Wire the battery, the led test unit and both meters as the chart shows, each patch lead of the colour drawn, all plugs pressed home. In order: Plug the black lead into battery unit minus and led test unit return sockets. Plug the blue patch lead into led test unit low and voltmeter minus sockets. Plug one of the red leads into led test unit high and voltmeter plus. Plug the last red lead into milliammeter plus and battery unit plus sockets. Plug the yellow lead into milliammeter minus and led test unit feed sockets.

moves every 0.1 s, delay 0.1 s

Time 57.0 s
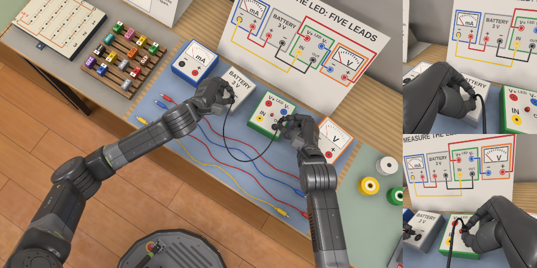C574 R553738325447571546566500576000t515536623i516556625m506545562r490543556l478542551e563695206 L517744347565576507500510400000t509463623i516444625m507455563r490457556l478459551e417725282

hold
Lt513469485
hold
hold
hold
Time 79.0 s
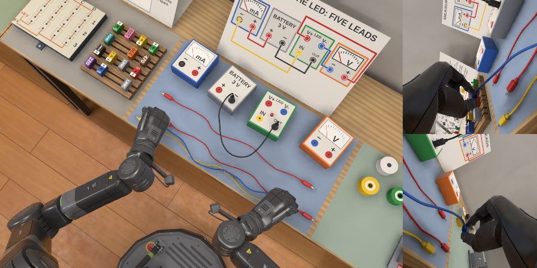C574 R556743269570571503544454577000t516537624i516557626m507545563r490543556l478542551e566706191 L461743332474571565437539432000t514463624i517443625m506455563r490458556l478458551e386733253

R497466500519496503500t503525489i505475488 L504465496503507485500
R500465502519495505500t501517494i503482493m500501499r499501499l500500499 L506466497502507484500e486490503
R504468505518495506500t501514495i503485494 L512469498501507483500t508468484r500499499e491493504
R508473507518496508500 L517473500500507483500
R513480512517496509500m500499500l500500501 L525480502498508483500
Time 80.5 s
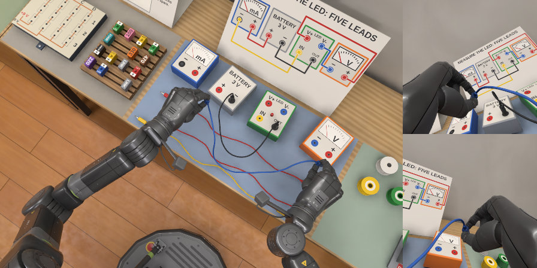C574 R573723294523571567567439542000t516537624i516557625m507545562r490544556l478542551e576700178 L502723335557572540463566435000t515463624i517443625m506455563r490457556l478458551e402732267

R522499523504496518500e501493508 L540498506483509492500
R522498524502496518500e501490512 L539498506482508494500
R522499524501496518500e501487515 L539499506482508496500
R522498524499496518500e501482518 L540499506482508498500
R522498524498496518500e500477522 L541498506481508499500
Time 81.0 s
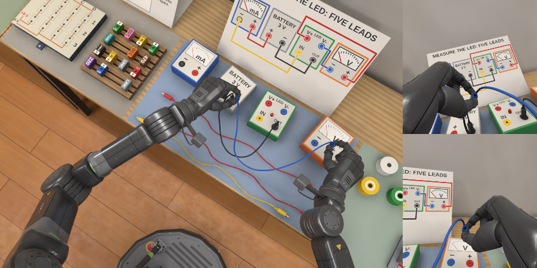C574 R583723307496571570579460546000t516537624i516557625m507545562r490544556l478542551e576695185 L522723338568572510459549423000t515463624i517443625m506455563r490457556l478458551e415725282

R520501523497496517500e499473525 L540498506482508501500t508468484
R518504520496496517500e497471527 L538498505483508502500
R516507516495496515500e494472528 L535498505484507503500
R514508513495497513500e490480528 L533498504485506504500
R511511510495498512500e485492527 L532499504487506505500
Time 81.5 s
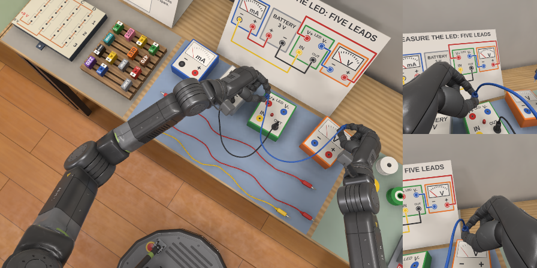C574 R592726318471571564583486553000t516537624i516557625m507545562r490544556l478542551e574682197 L541723340566572479448524418000t517463624i517443625m506455563r490457556l478458551e433713292

R507511507495498510500t503529486i506469484 L529503503488506506500
R504509504496498507500t502522491i505476489r500500499 L526506503490505506500
R500506501498499504500t501514495i503484494m500501500 L518514502492504505500
L511522502495503504500t503469484i506531483
L503530502
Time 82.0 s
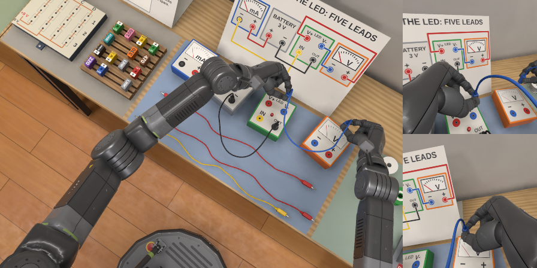C574 R594730321460570559583500556000t516536624i516558626m507545562r490544556l478542551e569683204 L554727342557572460440504420000t519463624i517443625m506455563r490457556l478458551e450704293

L498533503
L495530503
L493524504
L494514503t502469485
L495507502
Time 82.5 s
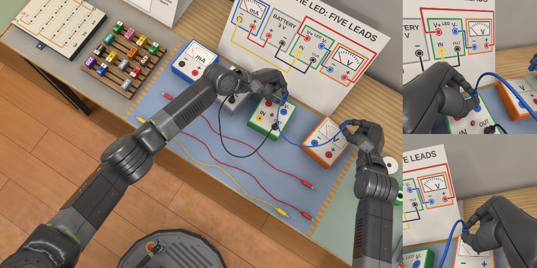C574 R594730321460570559583500556000t516536624i517558626m507546562r490544555l478542551e569683204 L552742344556572459439502421000t519463624i516443625m506455563r490457556l478458551e453706291

L497501500
hold
Lt501469485
hold
hold
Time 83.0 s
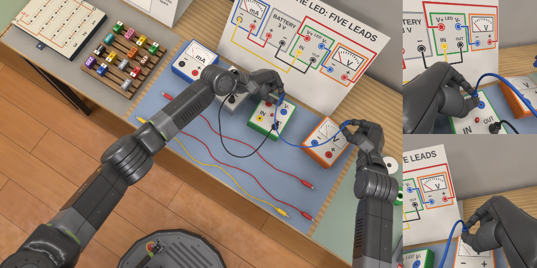C574 R594730321460570559583500556000t516536624i517558626m507546562r490544555l478542551e569683204 L552743344556572460439503421000t518463624i516443625m506455563r490457556l478458551e452706291

hold
hold
L498498499
R498499498
Lt500469485
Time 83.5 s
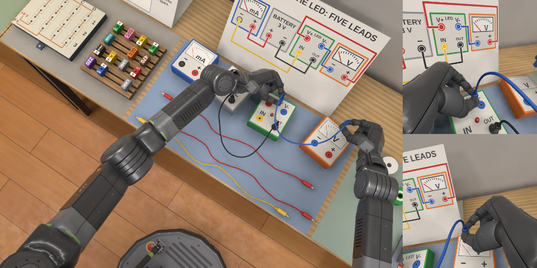C574 R594730321460570559583500556000t516536624i517558626m507546562r490544555l478542551e569683204 L551743344556573460439503421000t518463624i516443625m506455563r490457556l478458551e452706291

hold
R499498498
hold
hold
hold
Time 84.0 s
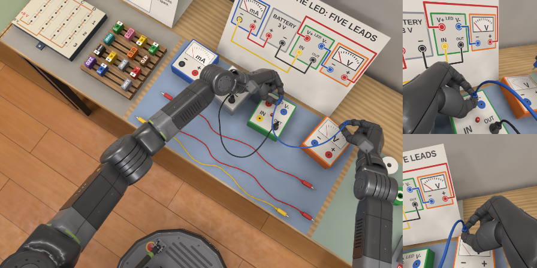C574 R594730321460570559583500556000t516536624i517558626m507546562r490544555l478542551e569683204 L551743344556573460439503421000t514463624i516443625m506455563r490457556l478458551e452706291

hold
hold
Lt507470485
hold
hold
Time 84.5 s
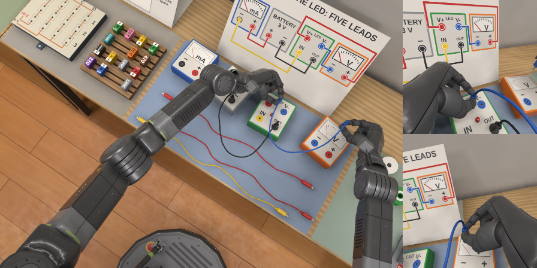C574 R594730321460570559583500556000t516536624i517558626m507546562r490544555l478542551e569683204 L551743344556573460439503421000t512463624i516443625m506455563r490457556l478458551e452706291

Lt508469486
hold
hold
L501498497500500499500
L504499495501500499500
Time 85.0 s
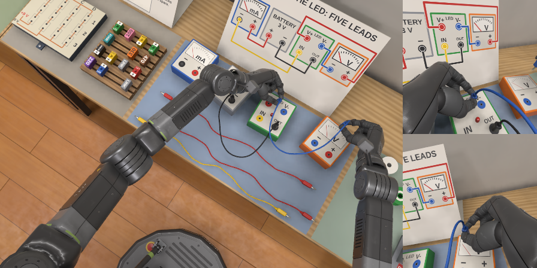C574 R594730321460570559583500556000t516536624i517558626m507546562r490544555l478542551e569683204 L551743344556572460439503421000t512463624i516443625m506455563r490457556l478458551e452706291

L507499491502500498500t509469485
L510500489503500497500
L510500489503500497500
L509500490503500497500
L505501494502500498500
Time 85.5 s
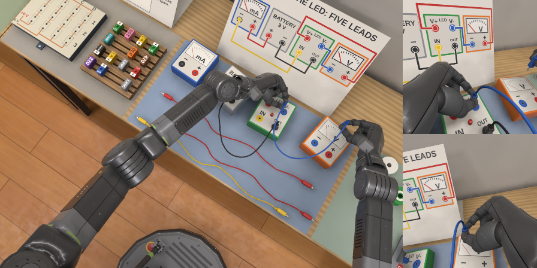C574 R594730321460570559583500556000t516536624i517558626m507546562r490544555l478542551e569683204 L556743341559572462439508421000t515463624i516443625m506455563r490457556l478458551e453709289

L501503497
L499504499
L499504499
L499504500
L499503500
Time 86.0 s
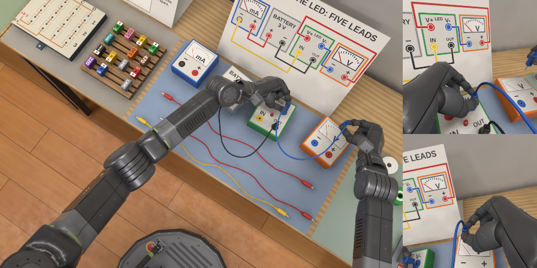C574 R594730321460570559583500556000t516536624i517558626m507546562r490544555l478542551e569683204 L557746340559571463439509421000t517463624i516443625m506455563r490457556l478458551e454710288

L499504499t504468485
L499504498
L499504498
hold
L499504498t502469485
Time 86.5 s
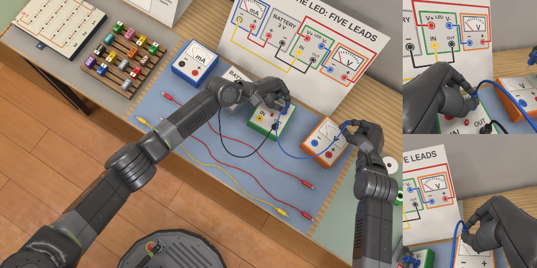C574 R594730320461570559583500556000t516536624i517558626m507546562r490544555l478542551e569683204 L557746340560571463440510421000t518463624i516443625m506455563r490457556l478458551e454709288

hold
L499504498
L499503498
L499499498
L499495498
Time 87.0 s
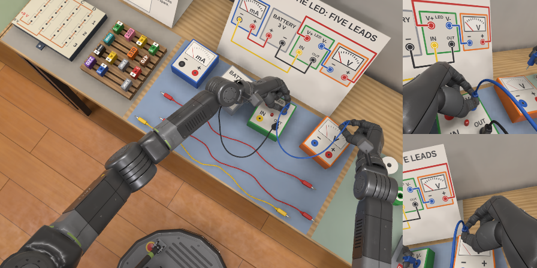C574 R594730320460570559583500556000t516536624i517558626m507546562r490544555l478542551e569683204 L557746340560571463440510421000t517463624i516443625m506455563r490457556l478458551e454709288

L499493498499500502500
L499492498498500502500
L499494498498500503500
L499497498
L499498498499500501500
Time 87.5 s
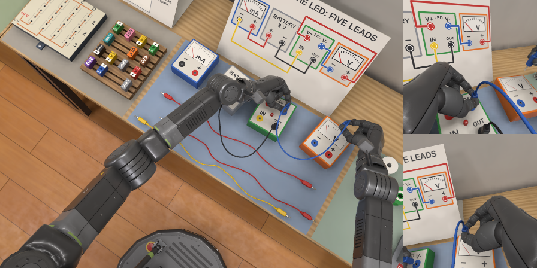C574 R594730320460570559583500556000t516536624i517558626m507546562r490544555l478542551e569683204 L556744340557572461439506421000t517463624i516443625m506455563r490457556l478458551e454708289

Lt502469485i507531483
hold
hold
L500499499499500501500
Rt503515495m500499500 L500499500498500502500
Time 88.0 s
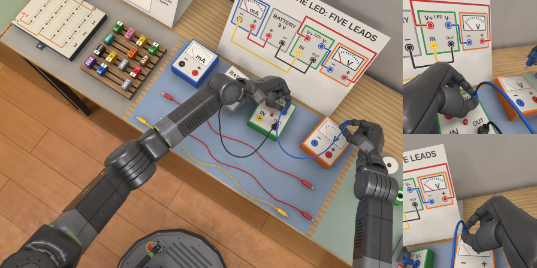C574 R594730320460570559583500556000t516536624i517558626m507546562r490544555l478542551e569683204 L556745340557572461439505421000t516463624i516443625m506455563r490457556l478458551e454708289

L500500500
L499502500
L499504499
L499504499
L499503499
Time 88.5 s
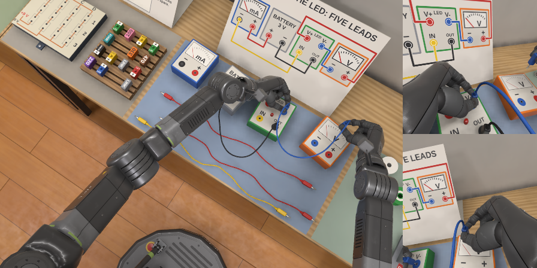C574 R594730321460570559583500556000t517536624i517558626m507545562r490544555l478542551e569683204 L557746340556572459439502421000t516463624i516443625m506455563r490457556l478458551e456707289

L499503499
L499502499
hold
hold
hold
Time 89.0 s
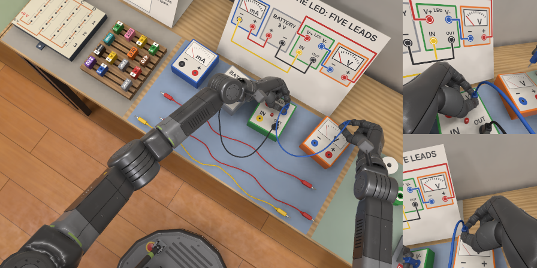C574 R594730320460570559583500556000t517536624i517558626m507545562r490544555l478542551e569683204 L557747340556572460439503421000t516463624i516443625m506455563r490457556l478458551e457707288

L499502498
L499505498
L498508498501500500500
L498509499501500499500
L498510498502500499500t501469485
L497512498502500499500
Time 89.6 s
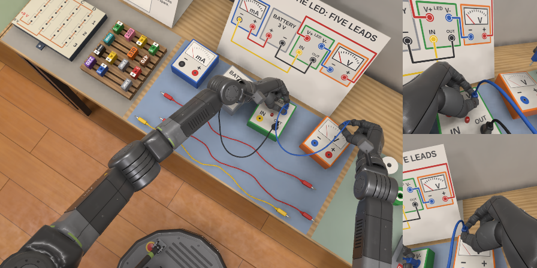C574 R594730320461570559583500556000t517536624i517558626m507545562r490544555l478542551e569683204 L556749340557572461439505421000t517463624i516443625m506455563r490457556l478458551e457707288

L497513498502500499500
L497512498502500499500
L497512498
L497513498501500501500
L497514498
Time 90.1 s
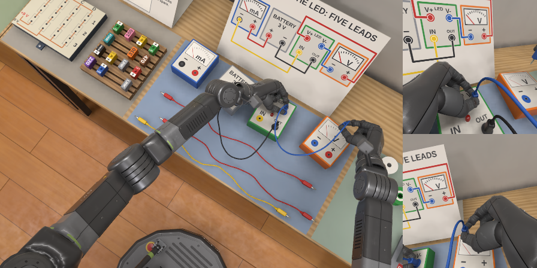C574 R594730320461570559583500556000t517536624i517558626m507545562r490544555l478542551e569683204 L556750340559571463440509421000t518463624i516443625m506455563r490457556l478458551e457709287

L497515498501500501500t502468484i506530484
hold
Rt501515495
hold
hold
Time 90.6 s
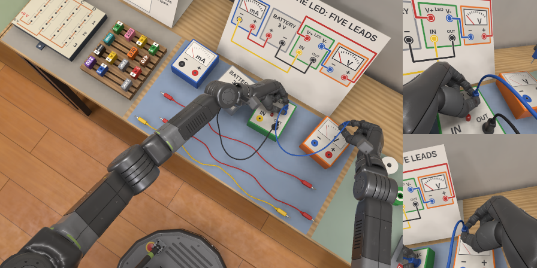C574 R594730320461570559583500556000t516536624i517557626m507545562r490544555l478542551e569684204 L556751340560571464440511421000t520463624i517443625m506455563r490457556l478458551e457709286

L499509498498500503500t499475490i504524489
L499505499497500505500t499491497i501509497
L500501499496500505500t500501500i500499500
L501497498496500505500t500501500i500499500
L501496498t500501500i500498500
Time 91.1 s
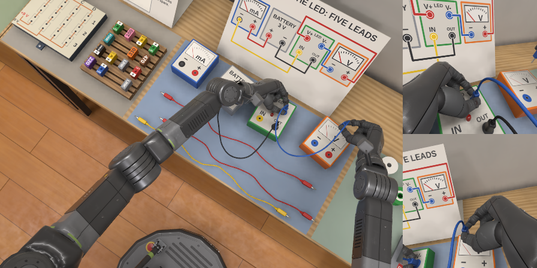C574 R594731321460570559583500556000t516536624i517557626m507545562r490544555l478542551e569684204 L556751341556572460439503421002t520465624i516441625m506455563r490457556l478458551e458707288

L501494498t500501500i500498500
Lt500505500i500495500m500500502r500501501l500501501
L499496498t497505499i499496500m500499504r500501502l501502503
Lt496504500m500500505r500500505l501502505
Lt497501500i499499500m500502507r500501504
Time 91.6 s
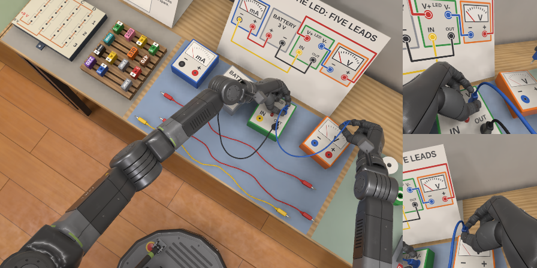C574 R594730320461570559583500556000t516536624i517557626m507545562r490544555l478542551e569683204 L557750340556573460439502421010t517471624i516436625m506455567r490458558l479460554e458707288

Lt498500500r500501507
R497496497 L498498499m500501504l500500502
R495491494500501500500 L497497500m500500502r500501503
R491486488499502500500 L495493501m500500502r500500502l500500502
R484482479499504499500e521490473 L492487503r500500501
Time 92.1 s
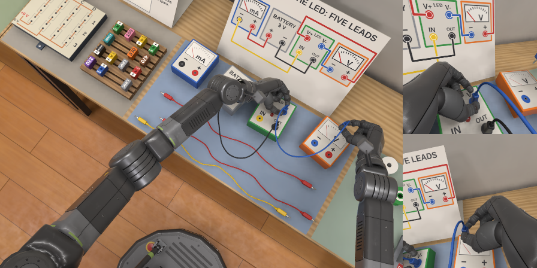C574 R593728319461571559584500555000t516536624i517557626m507545562r490544555l478542551e572681201 L556749341556573460439502421009t516471624i515436625m507457573r490460565l478461558e457707288

R479487473500506499500 L488480507l500500502
R477497470500507499500t502517494i502483493 L484473511500498500500
R480513475500507499500t502520492i503480491 L484467513499496499500l501500501
R486528483500506499500t503524490i504477489 L484463516499493499500e482493513
R492536491500505499500t503527488i504474487 L487464516498490499500
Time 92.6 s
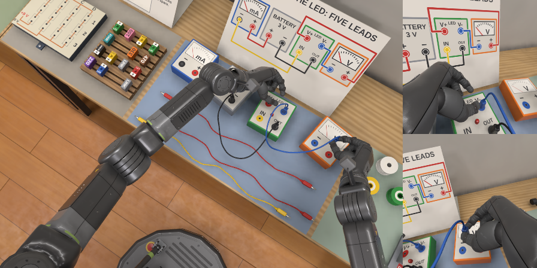C574 R584730307470572563589498545000t516536624i518557625m507545562r490544555l478542551e579685187 L549736346558572462443502418009t515471624i515436625m507457574r490460566l479461560e449706292

R495536496500503500500t502519493i501481492 L491467515498489500500
R497528498500502500500t502515495i501485495 L495475510498490500500
R499518498 L497481507499493499500
R500509499e498503503 L498488503500495499500
Ri503484494 L499494501500498500500
